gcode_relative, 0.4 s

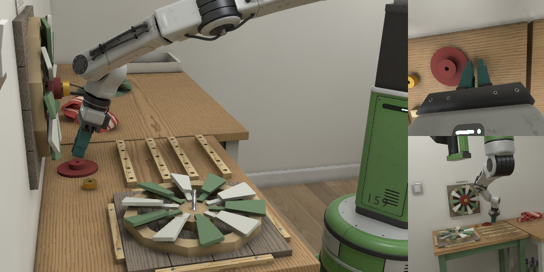R 757 -543 25, 32 -20 -93, -53 -85 0, 13. Base. Camera 1448 435 483, -73 -60 -33, -64 77 2

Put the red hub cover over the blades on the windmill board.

G91 G1 X-0.2 Y0.7 Z6.5 A0.0 B0.0 C0.0 S49.2
